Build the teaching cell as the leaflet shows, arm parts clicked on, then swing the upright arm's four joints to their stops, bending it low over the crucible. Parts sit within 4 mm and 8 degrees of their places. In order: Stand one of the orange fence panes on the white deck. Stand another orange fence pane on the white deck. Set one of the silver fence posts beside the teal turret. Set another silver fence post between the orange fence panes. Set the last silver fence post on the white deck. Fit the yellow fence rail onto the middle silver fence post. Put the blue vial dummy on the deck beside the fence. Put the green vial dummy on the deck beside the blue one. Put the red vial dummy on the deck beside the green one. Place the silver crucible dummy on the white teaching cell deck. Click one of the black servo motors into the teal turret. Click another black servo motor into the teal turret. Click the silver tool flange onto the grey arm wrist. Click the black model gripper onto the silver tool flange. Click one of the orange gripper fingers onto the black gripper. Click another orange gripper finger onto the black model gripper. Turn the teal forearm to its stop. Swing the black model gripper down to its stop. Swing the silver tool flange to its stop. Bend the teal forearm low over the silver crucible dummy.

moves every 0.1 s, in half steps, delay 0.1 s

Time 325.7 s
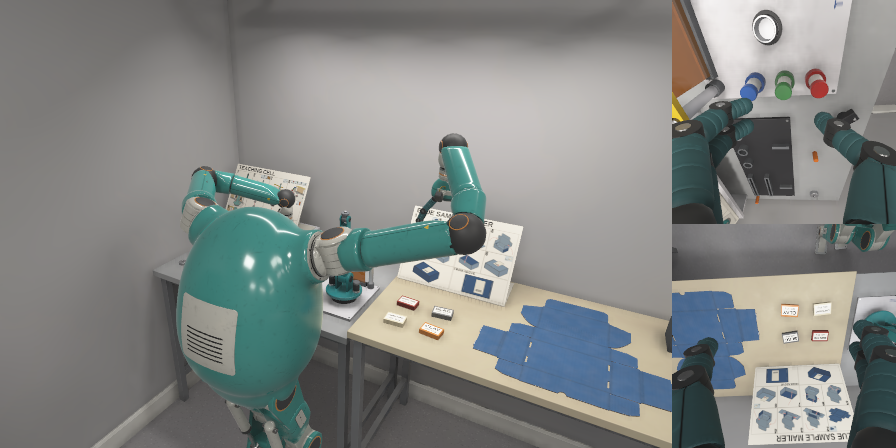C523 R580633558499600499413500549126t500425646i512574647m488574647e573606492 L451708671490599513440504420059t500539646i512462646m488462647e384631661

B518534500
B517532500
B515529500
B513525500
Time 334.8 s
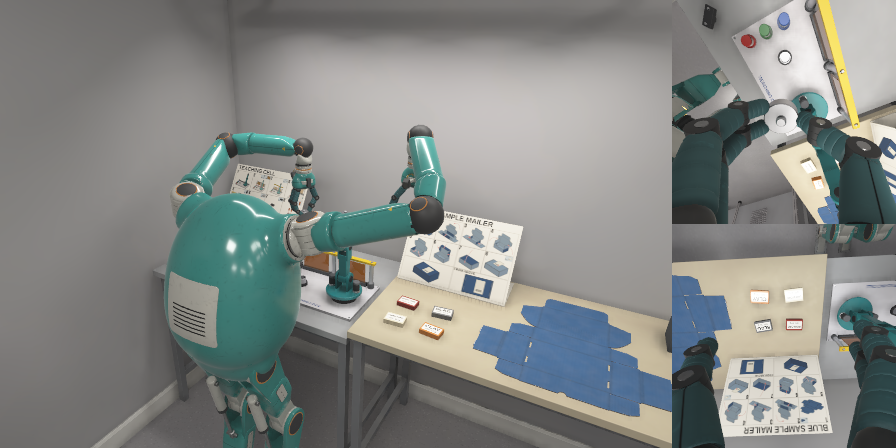C523 R565633581499600499413500549126t500425646i512574647m488574647e559606514 L480658656500600501582499557025t500520645i512478646m488478647e409603676

L589452463501466498500
L589454463500466500500
L585460465500470500500
L579468470501472498500
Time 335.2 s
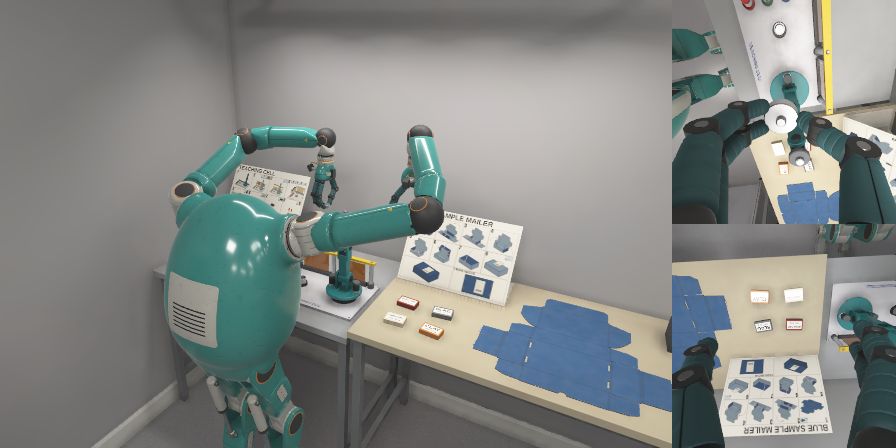C523 R565632581499600499413500549126t500425646i512574647m488574647e559606514 L500648648500600501565499576025t500520645i512478646m488478647e428597664

L564484476501476498500
L547500481500484500500
L529516489500490500500
L512522497
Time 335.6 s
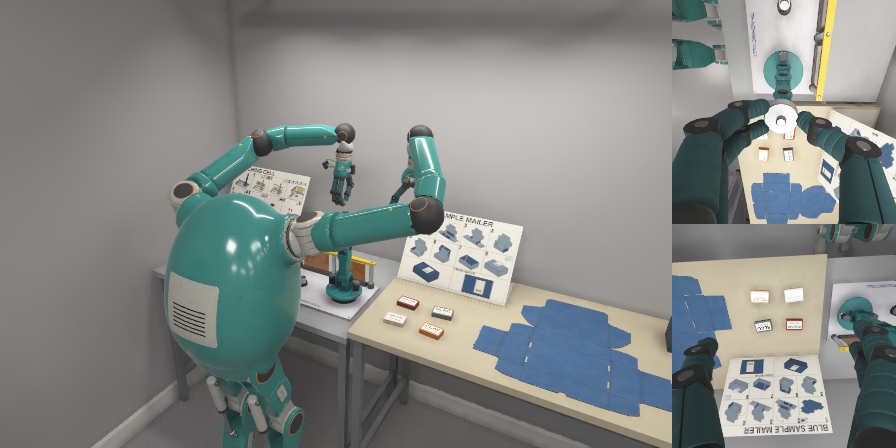C523 R565633581499600499413500549126t500425646i512574647m488574647e559606514 L515644642499600502551499586025t500520645i512478646m488478647e443597651

L503518500
hold
hold
hold
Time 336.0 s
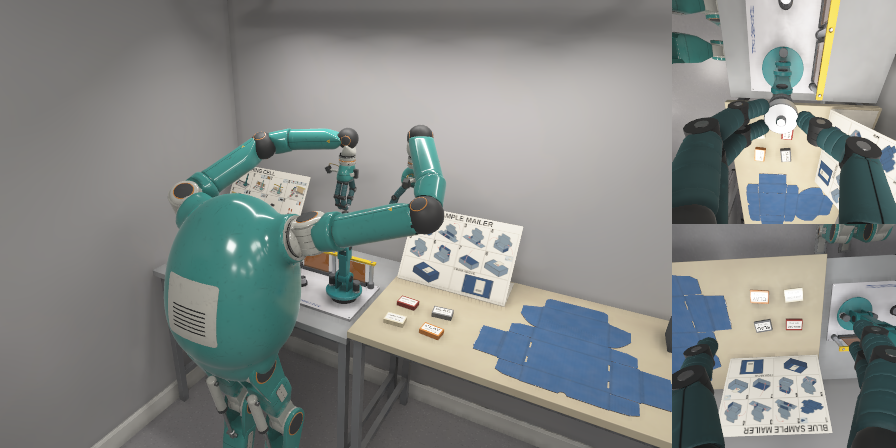C523 R565632581499600499413500549126t500425646i512574647m488574647e559606514 L516647642500600502549498587025t500520645i512478646m488478647e443598652

L500504500497500498500
L499508502495500496500
L499512502
L500512500498500499500
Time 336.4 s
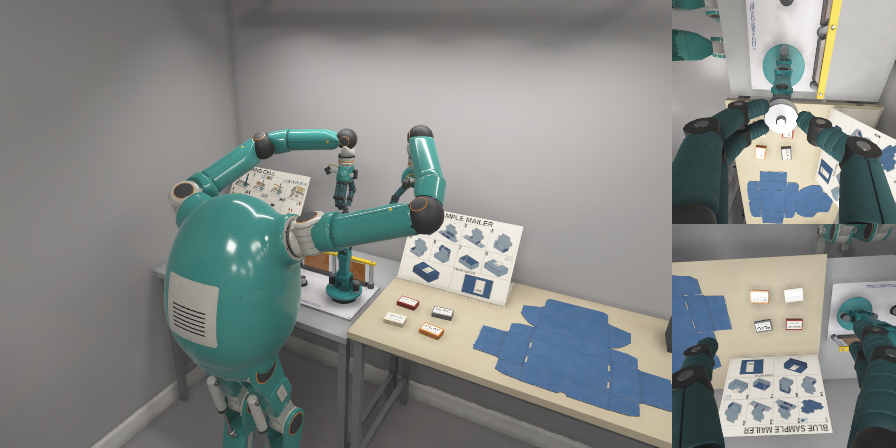C523 R565633581499600499413500549126t500425646i512574647m488574647e559606514 L516649642502600500549499587025t500520645i512478646m488478647e442599654

L500512500
L500514500
L500514500
L500514500
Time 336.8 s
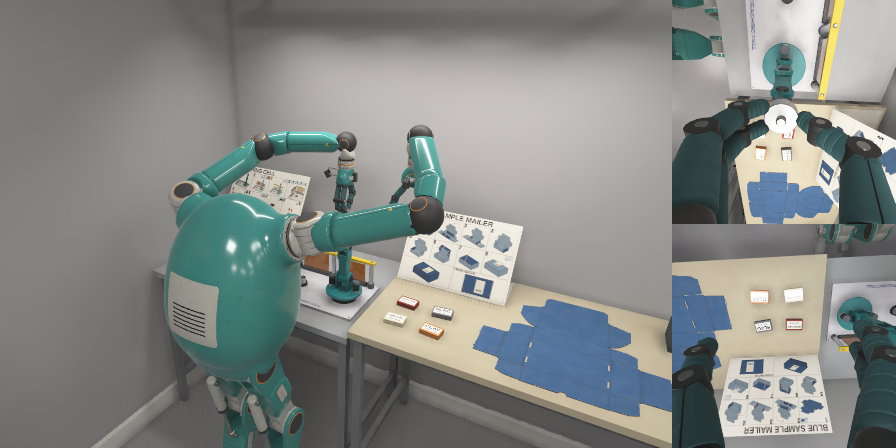C523 R565632581499600499413500549126t500425646i512574647m488574647e559606514 L516651642502600500549499587025t500520645i512478646m488478647e442600654

hold
hold
hold
L500502500
L500498500
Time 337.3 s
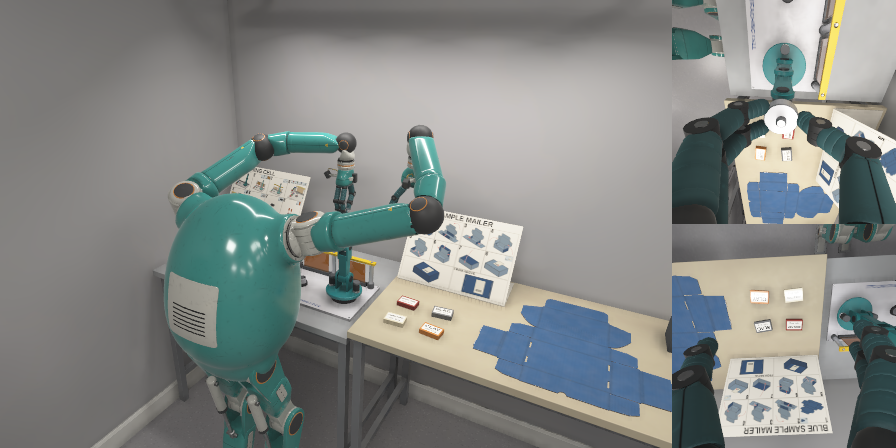C523 R565633581499600499413500549126t500425646i512574647m488574647e559606514 L516651642502600499549500587025t500520645i512478646m488478647e442600655

L500498500
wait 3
Lt500492498i500506498m500507498
Lt500501500i500501500m500501500
Lt500501500i500499500m500499500
L502494501t500502500i500497500m500497500
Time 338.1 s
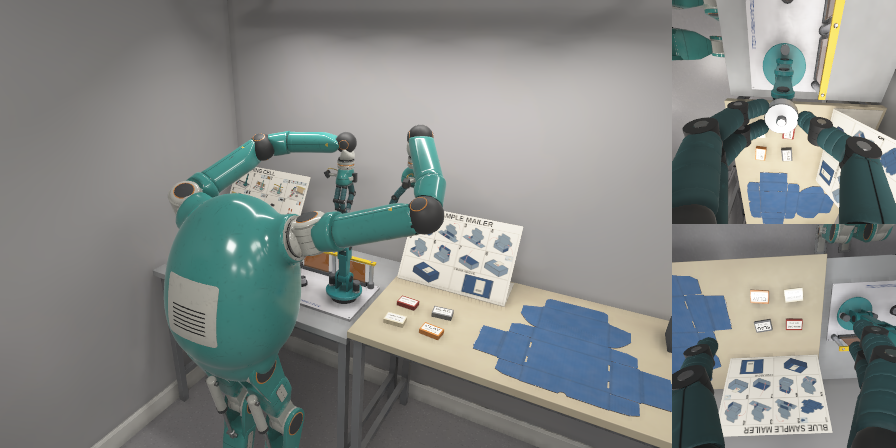C523 R565632581499600499413500549126t500425646i512574647m488574647e559606514 L515651642502600500549500587028t500522646i512477647m488477647e441600654

L502476501t500503500i500496500m500496500
L497460500t500509500i500492500m500492500
L483458502500506500500t500513500i500488500m500489500
L465470506500510500500i500491500
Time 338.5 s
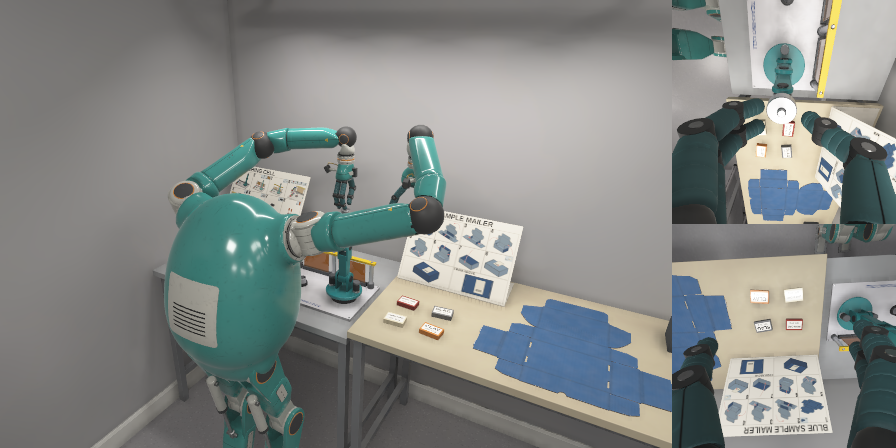C523 R565632581499600499413500549126t500425646i512574647m488574647e559606514 L514644642502600500551499586043t500530646i512470647m488470647e440597654

L440506509500514500500
L422542513499516502500
L416560513500518503500
L417564512502518501500
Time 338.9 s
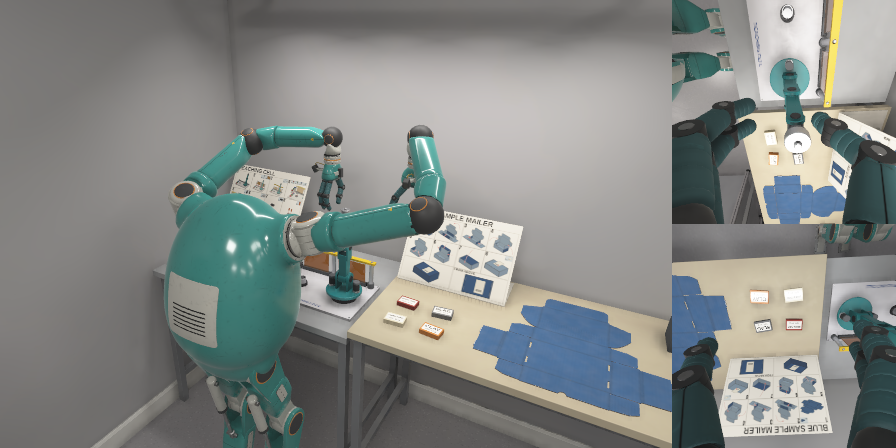C523 R565633581499600499413500549126t500425646i512574647m488574647e559606514 L501649644501600499559500581054t500536646i512465647m488465647e431597662

L419566510500518500500
L420568512499516502500
L419568513499516502500
L419568513499518502500
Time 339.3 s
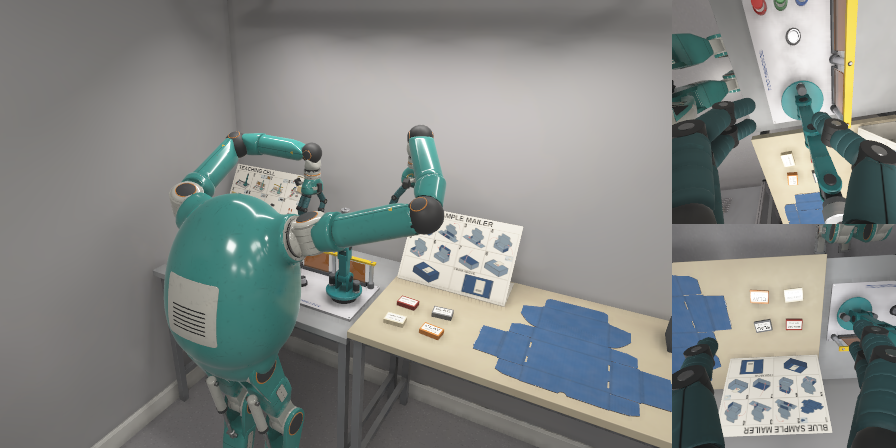C523 R565632581499600499413500549126t500425646i512574647m488574647e559606514 L484663646501600500569499572054t500536646i512465647m488464647e416603673

L420568512502518501500
L420568512502518501500
L420568512500518500500e431528520
L420568512499518502500
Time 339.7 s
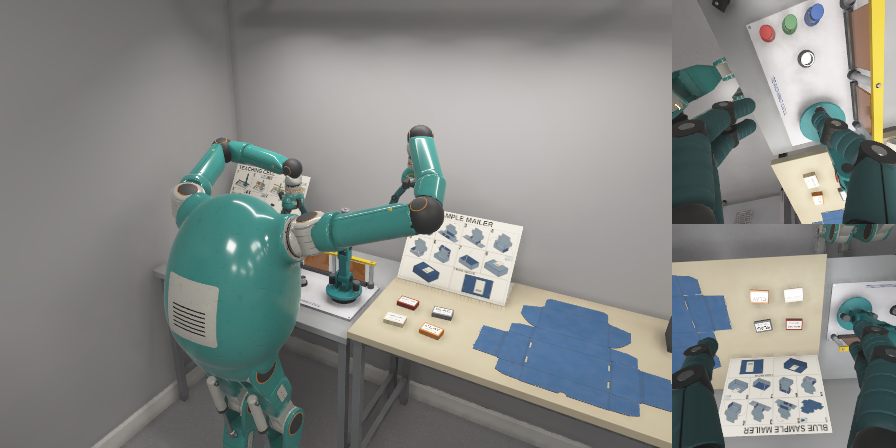C523 R565633581499600499413500549126t500425646i512574647m488574647e559606514 L466678648501600500578499562055t500536646i512465647m488464647e401610680

L420568512500518503500
L420566512502516501500
L420566512500516500500
L420568512500518500500
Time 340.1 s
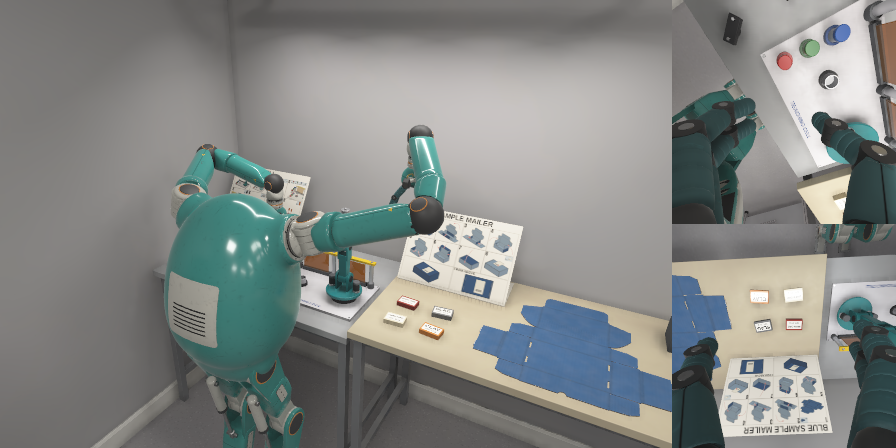C523 R565632581499600499413500549126t500425646i512574647m488574647e559606514 L447695651500600500587500550055t500536646i512465647m488464647e382619683

L420568512500518500500
L420568512500518500500e423526488
L423568511502518501500
L426566511502516501500
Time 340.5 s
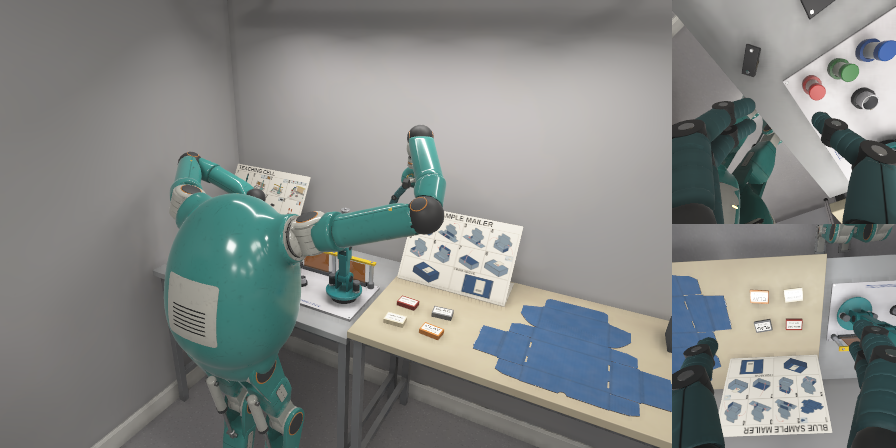C523 R565632581499600500413500549126t500425646i512574647m488574647e559606513 L429709653500600501593500538055t500536646i512465647m488464647e365625681

L433566509500514500500
L443560509500514500500
L459552507500512500500
L474544505503508500500
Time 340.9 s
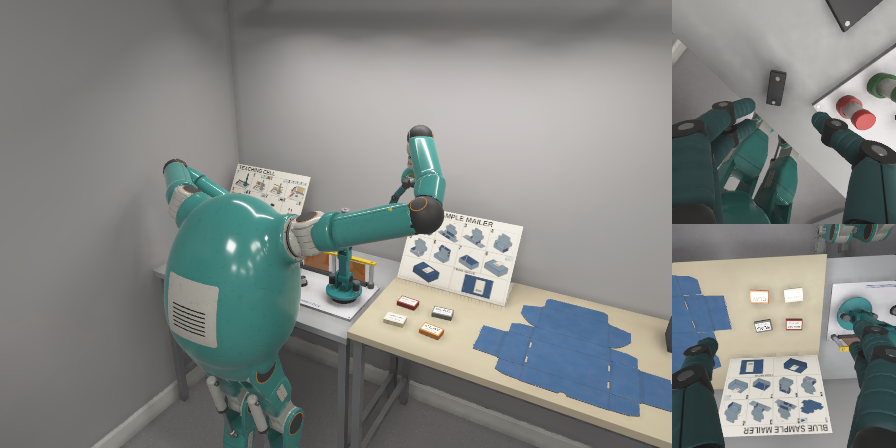C523 R565632581499600499413500549126t500425646i512574647m488574647e559606514 L417723655500600500596500528055t500536646i512465647m488464647e354631677

L486538502
L494532501500502500500e506514502
L500518500
hold
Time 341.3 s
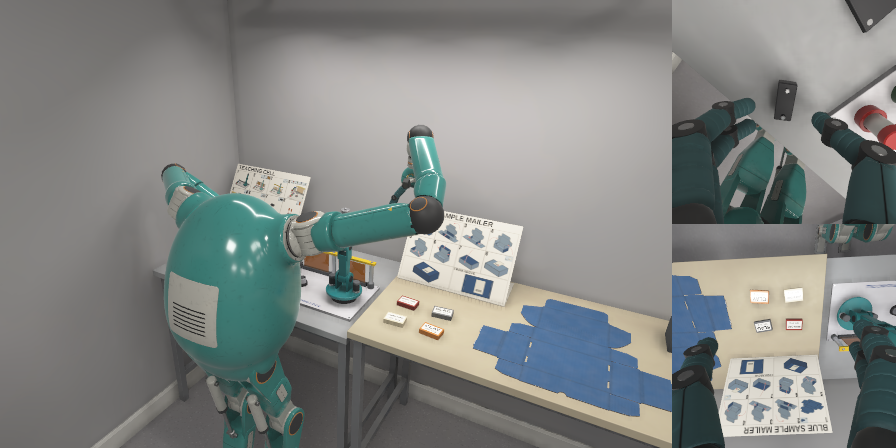C523 R565632581499600499413500549126t500425646i512574647m488574647e559606514 L415729655500600501597500525055t500536646i512465647m488464647e354634677

hold
hold
L503516500500510500500t500495500i500505500m500505500
L503532500500520500500
L501542498500516500500t500495500i500505500m500506500
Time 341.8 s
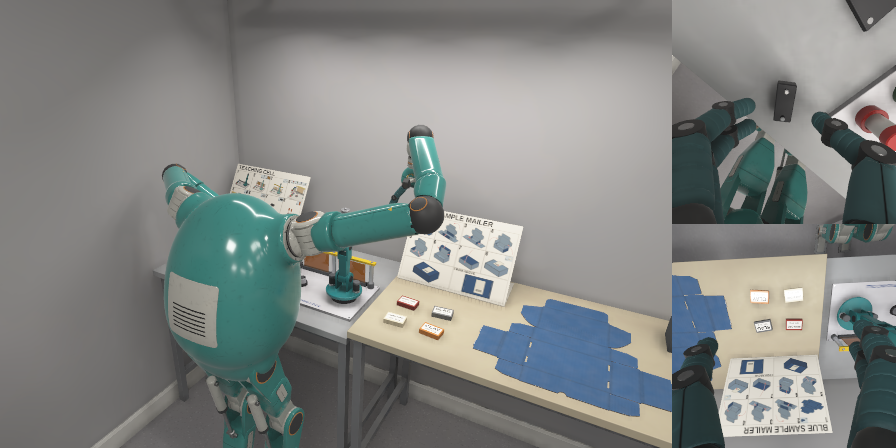C523 R565632581499600499413500549126t500425646i512574647m488574647e559606514 L415730655500600501597500523053t500535646i512465647m488465647e355635678

L500542500t500494500i500505500m500506500
L500536500t500494500i500505500m500506500
L501526498t500494500i500505500m500506500
L501514498t500494500i500505500m500506500
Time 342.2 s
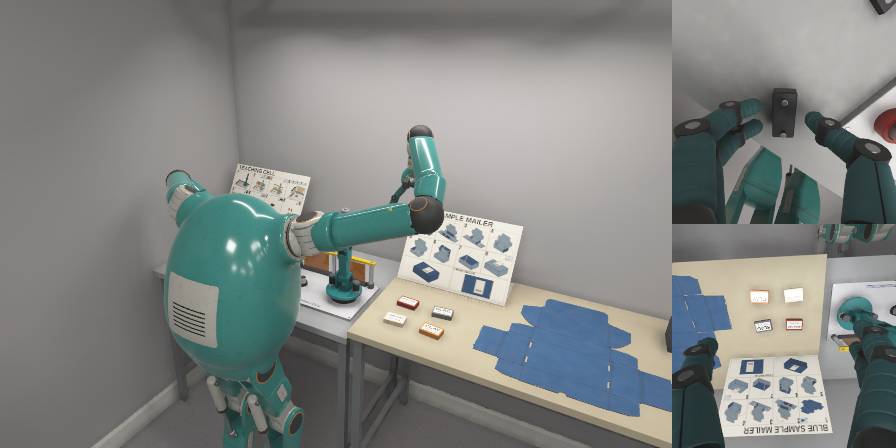C523 R565633581499600499413500549126t500425646i512574647m488574647e559606514 L415740655500600501599500515038t500527646i512472647m488473647e357642678

Lt500494500i500505500m500506500
Lt500494500i500505500m500506500
Lt500494500i500505500m500506500
Lt500494500i500505500m500506500
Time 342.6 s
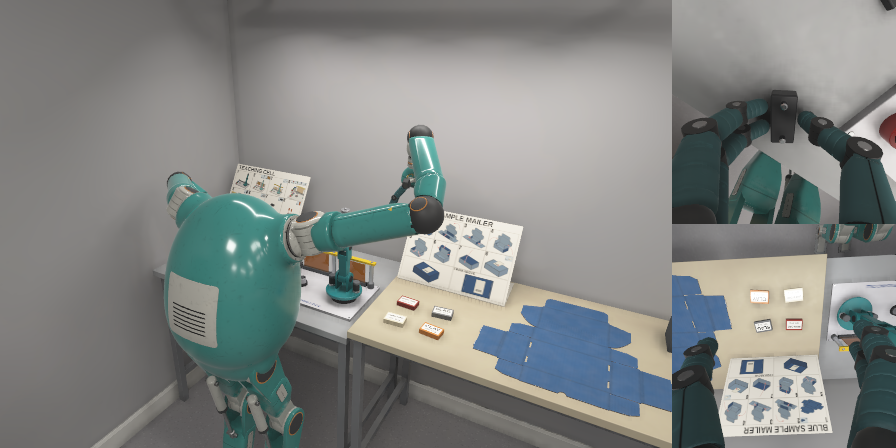C523 R565632581499600499413500549126t500425646i512574647m488574647e559606514 L415741655500600501599500516025t500520646i512478647m488480647e357643678

Lt500499500i500505500m500502500
L500496500t500498499i500501500m500503499
L502480501500498500500t500490496i500506498m500509497
L504460501500496500500t500481492i500511495m500514494
